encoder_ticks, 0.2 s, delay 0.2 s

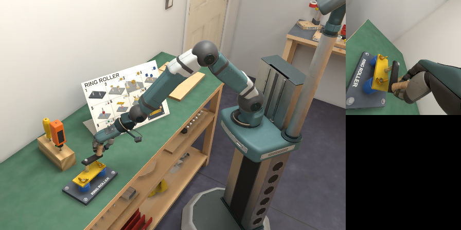R joints 10 39 102 -15 -16, 710 -110 125, 28 -21 -94, 96 5 27, 8, tips 17 29 124, 17 60 125, 7 45 62. Torso joints 670. Base. Camera 917 920 1133, -37 -70 -62, -91 42 7
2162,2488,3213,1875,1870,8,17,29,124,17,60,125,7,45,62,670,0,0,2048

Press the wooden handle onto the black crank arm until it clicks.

2162,2504,3206,1871,1873,0,18,54,116,21,36,114,7,45,63,669,0,0,2048
